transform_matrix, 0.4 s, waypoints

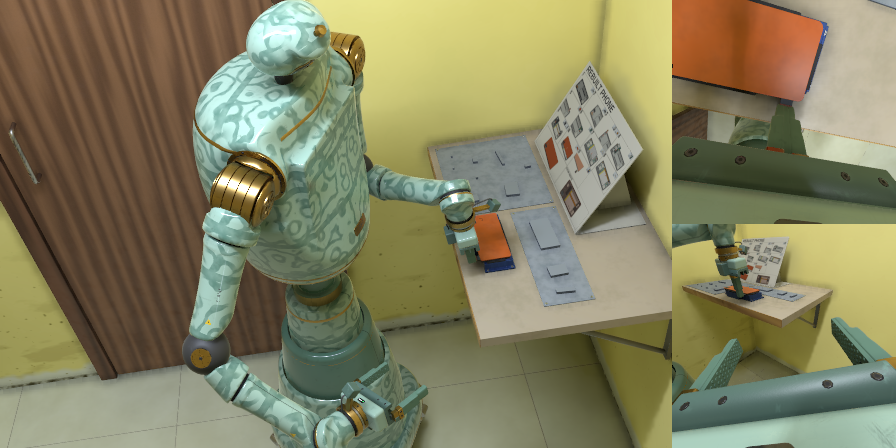R 322 -270 912, 46 88 -7, 87 -43 24, 110. L 352 160 856, 14 7 -99, 46 -89 0, 0. Base. Camera 741 -1170 2285, -36 64 -68, 92 37 -14
right matrix: -0.185 0.868 0.461 0.322 0.174 -0.432 0.885 -0.270 0.967 0.244 -0.071 0.912; gripper: 0.110
left matrix: 0.879 0.456 0.139 0.352 0.450 -0.890 0.071 0.160 0.156 0.000 -0.988 0.856; gripper: 0.000
base: 0.000 0.000 0.000

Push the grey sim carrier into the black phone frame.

right matrix: -0.185 0.868 0.461 0.323 0.174 -0.432 0.885 -0.270 0.967 0.244 -0.071 0.911
left matrix: 0.879 0.456 0.140 0.361 0.450 -0.890 0.071 0.165 0.157 0.001 -0.988 0.856
